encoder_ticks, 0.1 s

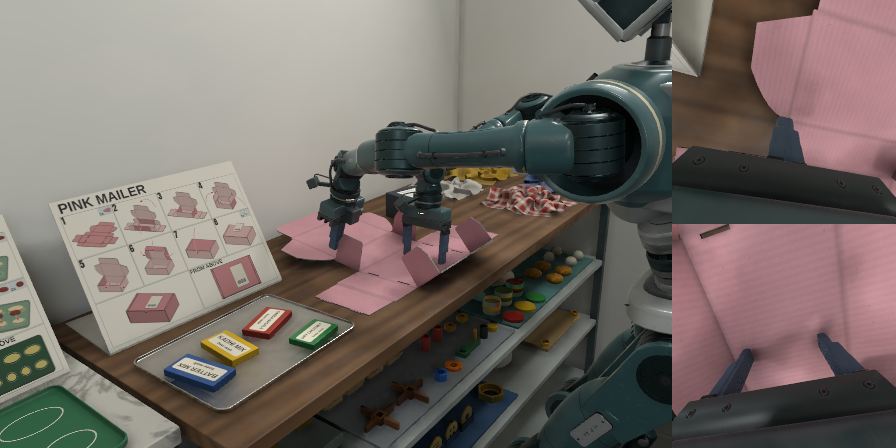R joints 83 15 -108 76 91 -64 -28, 497 -29 796, 0 10 -99, 100 -2 0, 90. L joints 85 12 -106 49 87 -61 40, 655 119 837, 28 0 -96, 0 -100 0, 0. Torso joints 378. Base. Camera -241 1124 1340, 63 -71 -32, -76 -65 -4
2987,2215,823,2909,3079,1317,1734,90,3010,2186,838,2605,3036,1359,2509,0,378,0,0,2048

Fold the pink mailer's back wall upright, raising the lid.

2973,2211,819,2895,3076,1328,1731,90,3047,2236,836,2724,3024,1330,2571,1,377,0,0,2048
